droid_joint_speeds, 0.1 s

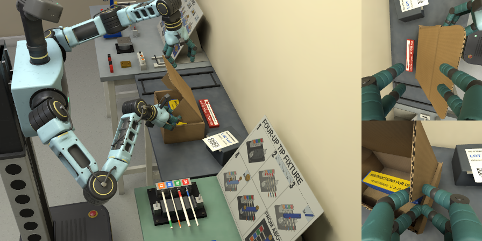R joints 35 47 -43 132 31 -69 136, 509 -100 114, 72 35 -60, 36 -93 -11, 0, tips 18 -7 131, 19 7 130, -19 5 130, -19 -5 130. L joints 108 1 -68 53 82 -108 56, 555 0 317, 22 -4 -97, -97 -7 -22, 52, tips 19 34 131, 19 -34 131, -19 -34 131, -19 34 131. Torso joints 669. Base. Camera 227 -1380 1157, 18 76 -62, 98 -22 2

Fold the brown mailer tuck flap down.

[0.01, -0.01, -0.01, 0.00, -0.01, -0.01, 0.00, 1.00, 0.000, 0.000, 0.000, 0.000, 0.000, 0.000, 0.000, 0.000, 0.000, 0.000, 0.000, 0.000, 0.06, -0.39, -0.02, -0.38, -0.09, 0.05, -0.10, 0.54, 0.000, 0.000, 0.000, 0.000, 0.000, 0.000, 0.000, 0.000, 0.000, 0.000, 0.000, 0.000, 0.000, 0.000, 0.000, 0.00]
